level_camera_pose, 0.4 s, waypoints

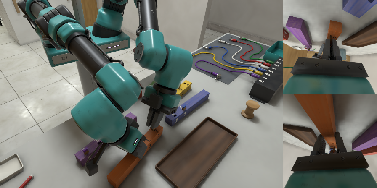R -11 450 303, 41 89 17, -77 25 58, 31. L 40 427 377, -28 87 -40, 80 -2 -59, 5. Camera 489, 1 64 77, 100 -1 0
R497613326541589517423525558031 L510607344472587460580498441005

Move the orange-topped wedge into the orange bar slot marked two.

R497613326541589518422524558000 L510609344473588460580498441020
